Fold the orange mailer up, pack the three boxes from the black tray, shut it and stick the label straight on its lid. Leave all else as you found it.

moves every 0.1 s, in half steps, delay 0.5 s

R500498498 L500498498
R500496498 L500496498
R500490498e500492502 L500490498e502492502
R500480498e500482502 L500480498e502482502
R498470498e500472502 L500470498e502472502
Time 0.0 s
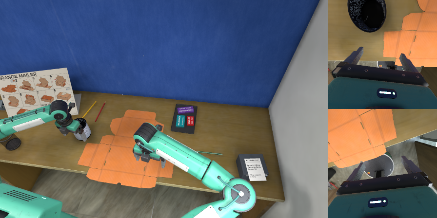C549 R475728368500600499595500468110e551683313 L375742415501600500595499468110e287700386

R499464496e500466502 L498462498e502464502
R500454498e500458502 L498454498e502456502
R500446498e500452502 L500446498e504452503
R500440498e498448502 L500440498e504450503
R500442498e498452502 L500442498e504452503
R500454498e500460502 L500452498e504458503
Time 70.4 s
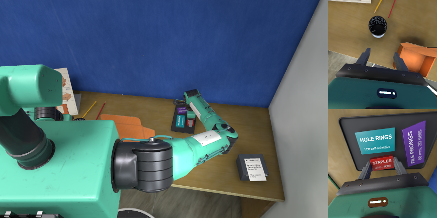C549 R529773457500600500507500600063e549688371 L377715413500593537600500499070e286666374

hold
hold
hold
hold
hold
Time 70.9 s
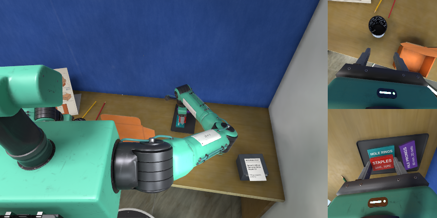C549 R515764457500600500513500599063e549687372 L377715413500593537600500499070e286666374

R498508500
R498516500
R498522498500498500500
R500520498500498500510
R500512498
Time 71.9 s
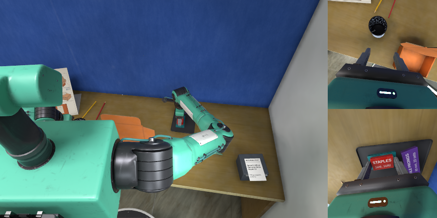C549 R514769457500600500513500599073e546689373 L377715413500593537600500499070e286666374

R509424518500494500500
R523428549500486500500e497460536
R532462574500478500496
R538480587500476500500
R535484580500476500500
R524486554502484498500
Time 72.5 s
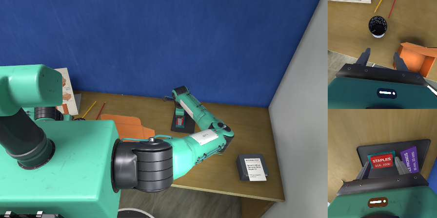C549 R514764458500600500512500599073e546689373 L377715413500593537600500499070e286666374

R511492525502492498500
hold
hold
R500498498
hold
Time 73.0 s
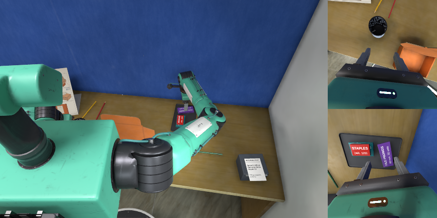C549 R522756477499600499493501600069e539680386 L377716413500593537600500499070e286666374

R500504498500500500495
R500542498500498500500
R502578498500496500500
R502580498
R500556498
R500528498
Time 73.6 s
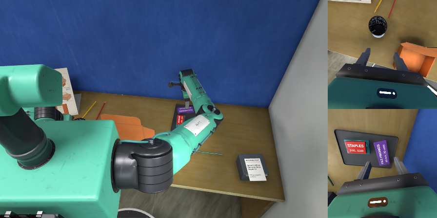C549 R523756479500600500491500600069e537679389 L377715413500593537600500499070e286666374

R501508496500498498497
hold
R499498496500500500495
hold
R498498498500500500495
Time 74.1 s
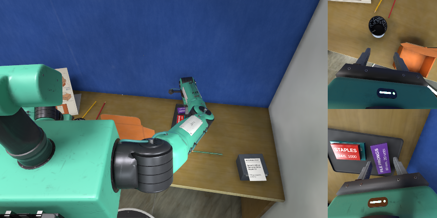C549 R523771479500600500489500599064e528683391 L377716413500593537600500499070e286666374

R500496498
R500496498500500500495
hold
R499498496502500500495
hold
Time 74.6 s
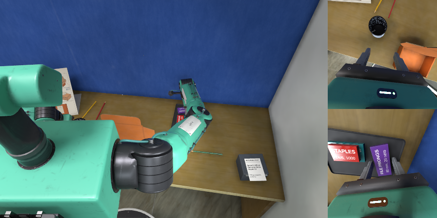C549 R523773479500600500489500599056e527684392 L377715413500593537600500499070e286666374

R501490496500502500495
R499458496500504500500
R497424493500508500500
R496434487500520500500
R493464482500530502500
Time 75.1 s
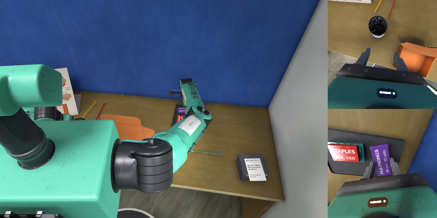C549 R523773479500600500489500599044e527684391 L377715413500593537600500499070e286666374

R491488482500536502500
R493494484500538500500e507502493
R493496482500538500500e507502493
R491498482500538500500e506506491
R492498480500538500500e504508491
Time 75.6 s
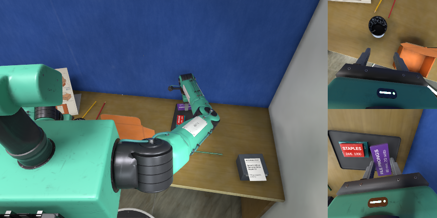C549 R523762478501600500496500600044e535682388 L377715413500593537600500499070e286666374

R493498482500538500500
R493498484502538500500
R491500482502538500500
R492500480500536500500
R491496482500536500500
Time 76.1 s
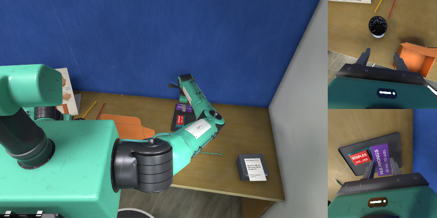C549 R521761474500600500529500596044e539683385 L377715413500593537600500499070e286666374

R493498482500538500500
R493500482500538500500
R493498482500538502500
R491498482500538500500
R491498482500538500500
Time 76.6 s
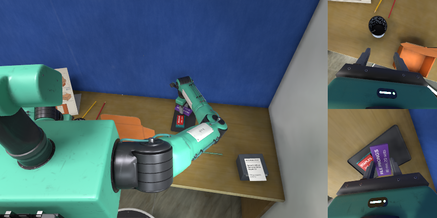C549 R519761470500600500560500580044e541686381 L377715413500593537600500499070e286666374

R491498482502536500500
R493498482502536500500
R493500482500538500500
R491498482500538500500
R491500482500538500500e502506492
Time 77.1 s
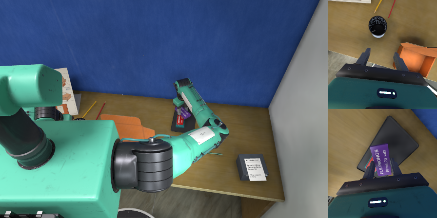C549 R518761466500600500584500555044e542689377 L377715413500593537600500499070e286666374

R491498482500538500500
R493498482500538500500
R493498482502536500500
R493498484502534500500
R496498489500522500500
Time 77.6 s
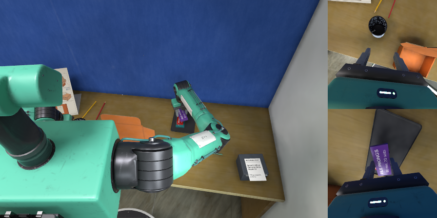C549 R516761462500600500597500524044e543692374 L377715413500593537600500499070e286666374

hold
R500498498500502500500
R498498498
hold
hold
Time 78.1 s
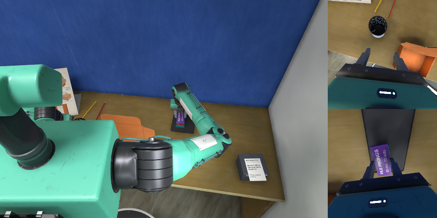C549 R514761458500600500600500491044e544694370 L377715413500593537600500499070e286666374

hold
R500514498
R500528498500498500510
R500524498
R500508500502500500500
hold
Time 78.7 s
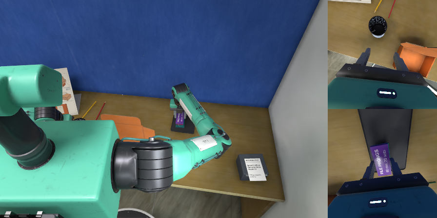C549 R514761457500600500599500486044e544694370 L377715413500593537600500499070e286666374

hold
hold
R498498498500500500514
hold
hold
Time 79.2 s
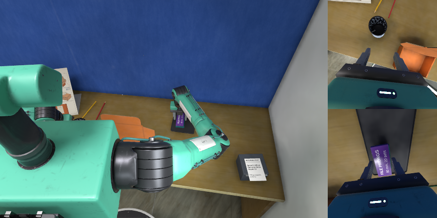C549 R514766457500600500599500487054e543695370 L377715413500593537600500499070e286666374

hold
R500504498
R500516498
R500526498
R500530500
R500524498
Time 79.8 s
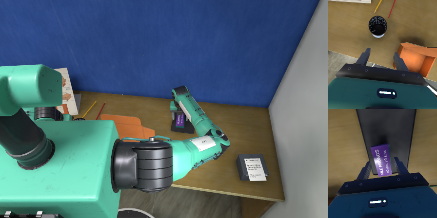C549 R514766457500600500599500487068e543696370 L377715413500593537600500499070e286666374

hold
hold
R498498498500500500495
hold
R500498498500500500495
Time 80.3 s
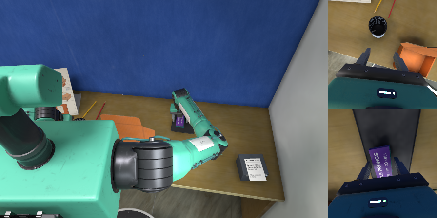C549 R514772457500600500599500487068e541697370 L377715413500593537600500499070e286666374

hold
R500498498500500500495
hold
R498498500500500500495
hold
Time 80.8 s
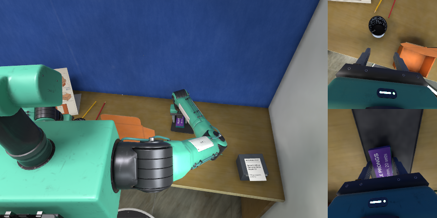C549 R514773457500600500599500487058e540697370 L377715413500593537600500499070e286666374

R500498498500500500495
R500498498
R500494498500500500495
R500478498
R501458496
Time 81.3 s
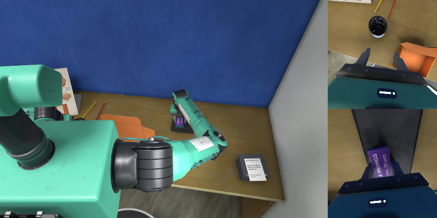C549 R514772457500600500599500487049e540697370 L377715413500593537600500499070e286666374

R501442486
R501434474
R503430464
R504428460
R504426458e541474480
R502428458
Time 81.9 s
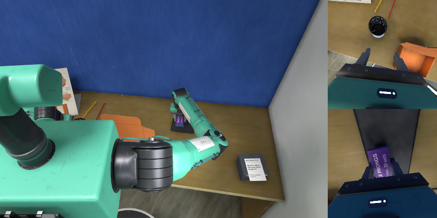C549 R514769457500600500599500487048e542697370 L377715413500593537600500499070e286666374

R502432460
R502438462
R501458474
R502478488
R499492496
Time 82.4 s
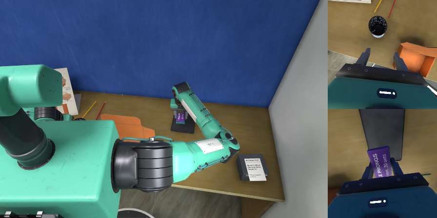C549 R514751449500600500599500487048e552692363 L377715413500593537600500499070e286666374

hold
hold
hold
B498503496
B492510486
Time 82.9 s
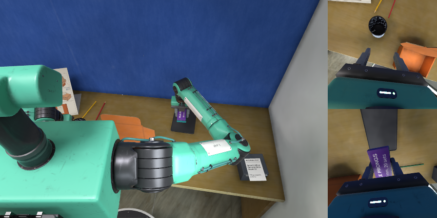C549 R515739442500600500599500487048e558688359 L377715413500593537600500499070e286666374

B484522471
B477533456
B471542444
B466549436
B464553431
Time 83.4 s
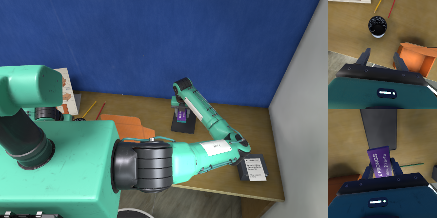C549 R516739441500600500599500486048e558687359 L378716413501593537600500498070e286666374

B465553430
B467549435
B470543443
B476534455
B484523468
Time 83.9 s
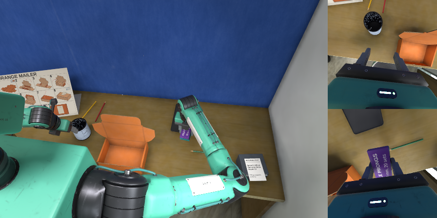C549 R519738408500600500595500468048e548687324 L378715406507593536598500480070e281666384

B492511484
hold
hold
hold
hold
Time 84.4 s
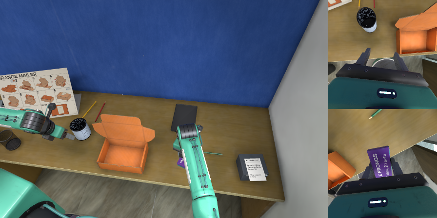C549 R515738373500600500586500449048e525688283 L377715400515593534592500460070e279666399

hold
hold
hold
hold
hold
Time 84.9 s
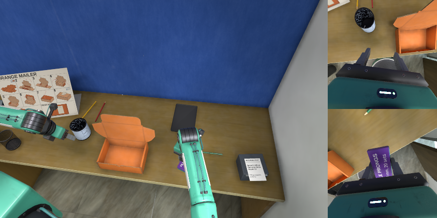C549 R516739371500600500585500448048e522688278 L379715399515593534591500459070e279666401

hold
R465502511500494500500 L511502506501514496496
R434506525500488500500 L525506515499530494492
R416510534500484500500 L531510520497538493500
R418508534500486500500 L531510518498538491496
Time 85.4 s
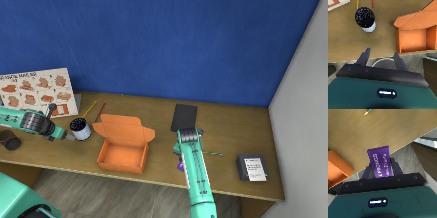C549 R516738371500600500585500448048e522687278 L378715399515593534591500459070e279666401

R416510530500486500500 L531508518500536492500
R418508531500486498500 L531508517500536492497
R418508531502486500500 L531508517500538492500
R418508531502486500500 L527506520500538490497
R417508528500486500500 L524506521502536488500
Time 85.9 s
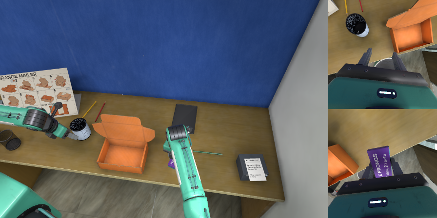C549 R503740376500600500589500455048e519691283 L383717403525592529581496441058e277665400

R415506528500488500500 L522506521504536489500
R417502528500490500500 L518508520504536489500e497486504
R417502528500490500500 L514506521505536487500e496486501
R417502526500492500500 L512504523505534487500
R415504526502492500500 L510504522507534485497
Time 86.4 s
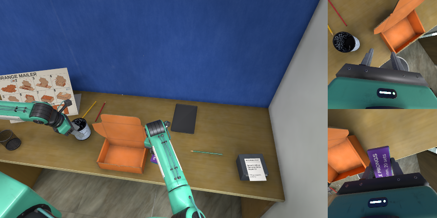C549 R482743384500600500594500467048e511697295 L391720408540590517556491418052e276664400

R415502526502492500500e455506550 L507502524507534483497
R418502524500492500500 L505504524509534484500
R418506524500492500500 L505502525509534484500
R422518523500492500500 L505502525509532484500
R439544518502494500500 L503502527510532482500
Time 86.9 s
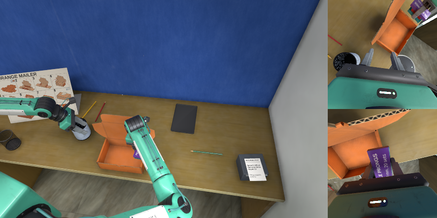C549 R460745392500600500597500475048e500701307 L396722414554584506526490404052e274661400

R461574513502496500500 L504502523509530484500
R483596505 L504500513506520489500
R496598499
R503578496
R503554496500500500510
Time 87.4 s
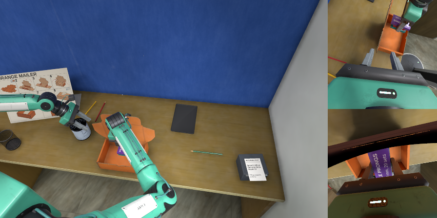C549 R438748399500600500598500482048e487703319 L397723422566575494496496400049e273661399

R502526498500498500508
hold
R503500496502500500500
hold
hold
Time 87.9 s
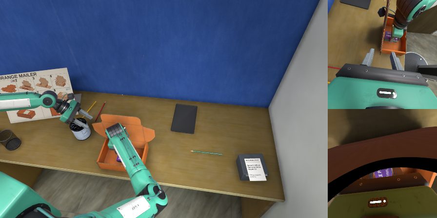C549 R435770400500600500599500483048e479708318 L397723424570571489484500401049e273663399

R500498498
hold
hold
hold
hold
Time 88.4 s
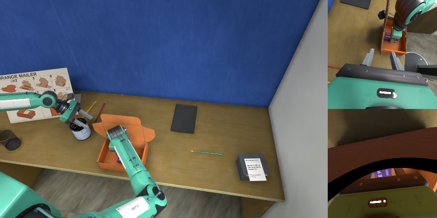C549 R435773400500600500599500484056e478709318 L397723424570571489484500401049e273663399

L503496495
R503498496
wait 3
R498454498e514486511 L515512495500500500496
R498410498 L530526494500500500491
R500388498500492500500 L536534493
R499392494500482498497 L534530495500500500460
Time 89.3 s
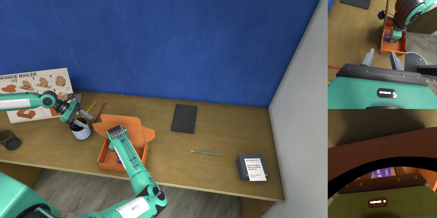C549 R435773400500600500599500484056e478709318 L397723424570571489484500401049e273663399

R494398491501464496500 L522518494
R490410488501448496500
R490418488501440494500 L498500498498500502500
R490426488501438494495 L500500500
R490428490501436494500
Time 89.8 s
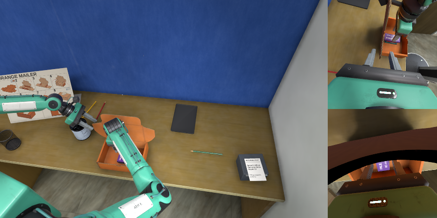C549 R435756400500600501599500488054e482706320 L403728423570571488484500401030e278666400

R490430490501436496500
R488430489503436496500e535436529
R488430487503438495495e538422534
R490428490503438495500e533424531
R490428490501438494500e531418531
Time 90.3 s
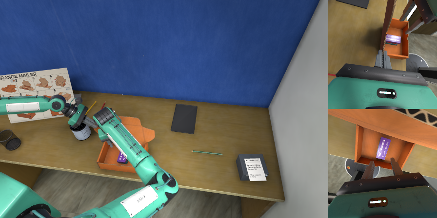C549 R432734398504600504593495535048e489697325 L405730423570570488484498401002e280668401

R489428496501436494500e522420531
R486428507503438495497e510432531
R484436540503448496500
R484446570505462497500
R485464593507480497500
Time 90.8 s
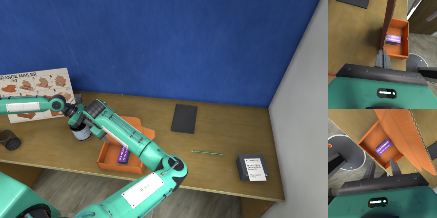C549 R429716396504599510559489580043e497681332 L405730423570570488484498401002e281668401

R488478602506492499500
R489484606506500499500
R490490602506502499503
R491518576506500499500
R494548542506500501500
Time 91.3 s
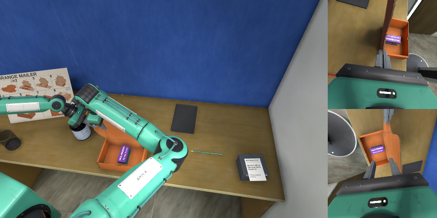C549 R425700406503599515517484597040e498664342 L405730423570570488484499401002e280668401

R499546516
R501524504
hold
hold
hold
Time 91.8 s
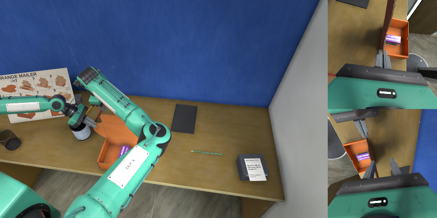C549 R422701430503598519515481597043e485658352 L405730424570570487484498401002e281668401

hold
R499506473494500499512
R498514449488500500523
R497528442483500503500
R498540451479500504506
R499552463479500504500
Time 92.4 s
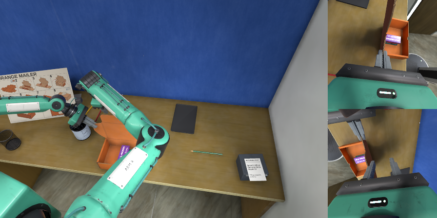C549 R421705431503598520516479597043e483661352 L405730423570570488484498401002e281668401

R499560473481500502492
R502564482487500502500e491522496
R502562488494500501460
R505552503500500500460
R507540516502500498460
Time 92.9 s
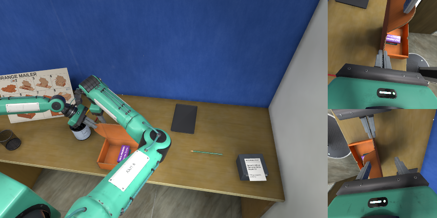C549 R420710422502599510516490598071e484665350 L405730423570570488483500401002e280668401

R505524513500500498475
R504516503
hold
hold
R503514505504502499512
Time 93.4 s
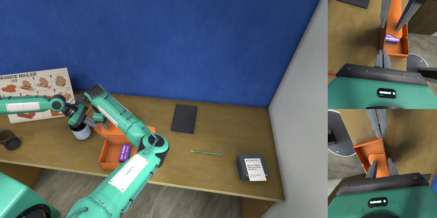C549 R420724418500600500516500599025e482671349 L405730424570570488484498401002e281668401

R504512509504502499529
R504504511
R502496509502502500516
R503494507
R502490502502500500527
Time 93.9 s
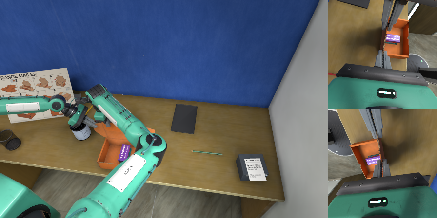C549 R420725420500600499515501599004e481670349 L405730424570571489485499401002e281668401

R500464480
R505440454502500502500
R534440454504500511494
R567454469504500521486
R588466479502500529500
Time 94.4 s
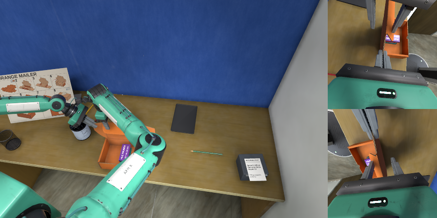C549 R421726422500600499516501599050e480671350 L405730424570571488485498401002e281668401

R591472484504500531495
R591484486504500533500
R590494488504500533500
R592506490504500533500
R592514490505500534495
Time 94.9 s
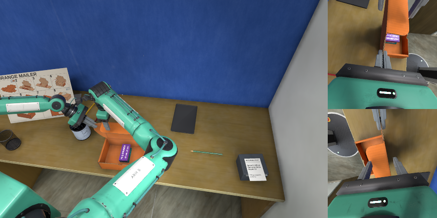C549 R427715415493600502516499599063e492669343 L405730424570571488484499401002e281668401

R589518491505500534500
R589520491505500534500e524516450
R589518493505500534500
R585520493505500534491
R567534493505500527500
